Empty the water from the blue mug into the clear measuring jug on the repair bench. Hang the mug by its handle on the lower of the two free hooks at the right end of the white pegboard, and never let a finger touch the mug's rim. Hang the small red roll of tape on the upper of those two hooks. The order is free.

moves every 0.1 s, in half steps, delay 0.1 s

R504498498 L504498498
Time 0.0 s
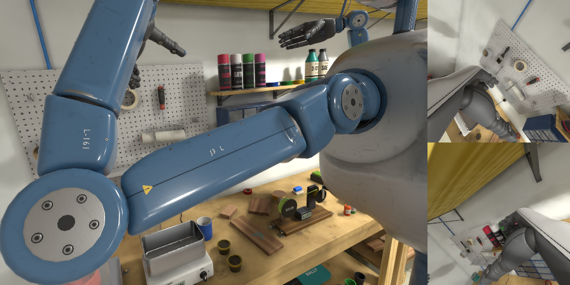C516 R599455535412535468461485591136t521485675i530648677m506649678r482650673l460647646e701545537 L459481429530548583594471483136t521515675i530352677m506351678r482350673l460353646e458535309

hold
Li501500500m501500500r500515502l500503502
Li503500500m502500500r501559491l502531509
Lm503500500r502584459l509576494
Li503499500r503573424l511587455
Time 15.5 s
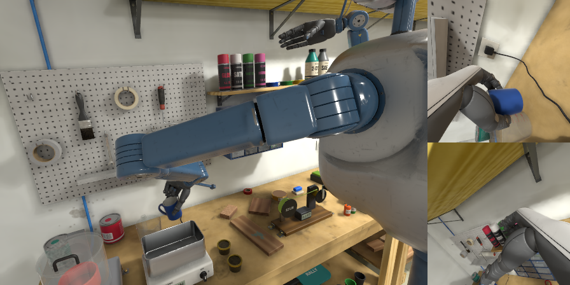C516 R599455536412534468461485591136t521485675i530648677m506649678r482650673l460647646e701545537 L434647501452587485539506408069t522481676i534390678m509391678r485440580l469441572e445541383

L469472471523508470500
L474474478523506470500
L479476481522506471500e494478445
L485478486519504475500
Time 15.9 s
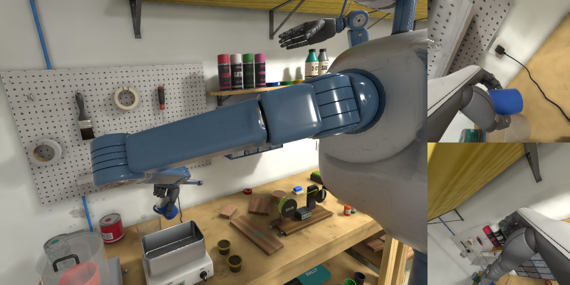C516 R599455535412534468461485591136t521485675i530648677m506649678r482650673l460647646e701545537 L429644497469595500536512407069t522481676i534390678m509391678r485440580l469441572e443538369

L489478491518504476500
L495482494517502481500
L495484494516500482500
L498492493515500481500
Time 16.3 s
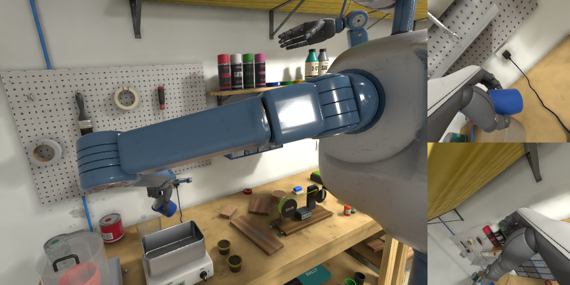C516 R599455536412535468461485591136t521485675i530648677m506649678r482650673l460647646e701545538 L427640496487598515535518408069t522481676i534390678m509391678r485440580l469441572e443534358

L495496494515500481500
L493500492515500484500
L492500494515500484500t503472496r500499499
L493502492516500482500
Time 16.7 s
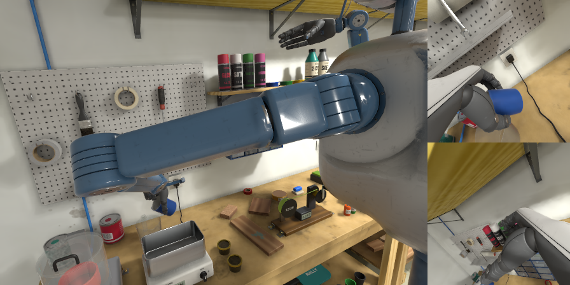C516 R599455535412535468461485591136t521485675i530648677m506649678r482650673l460647646e701545538 L426640495499597524537522410069t521481676i534390678m509391678r485440580l469441572e443535355

L493502492516498482500
L492502491515498484500
L492502491515498484500
L492500491515496484500
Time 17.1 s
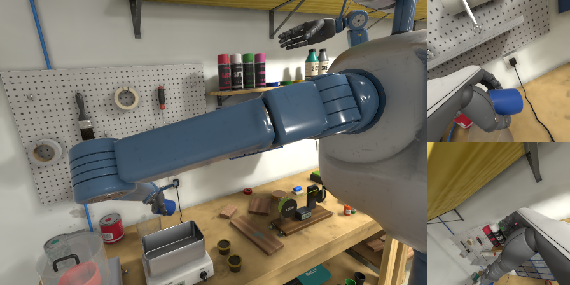C516 R599455535412535468461485591136t521485675i530648677m506649678r482650673l460647646e701545538 L425642495511593534541527413069t522481677i534390678m509392678r486439579l469441572e444537353

L493498492515496484500
L495492494515496484500
L495490494517496485500
L495490494517496485500
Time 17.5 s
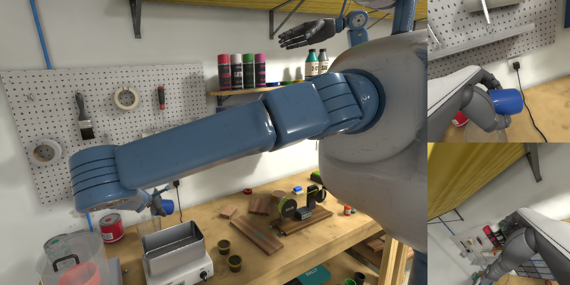C516 R599455535412535468461485591136t521485675i530648677m506649678r482650673l460647646e701545537 L423642494522587544547531417069t522481677i534391678m509392678r486439579l469441572e445540350

L495490494517494485500
L494488495517494485500
L493492492515494484500
L493492492518494483500
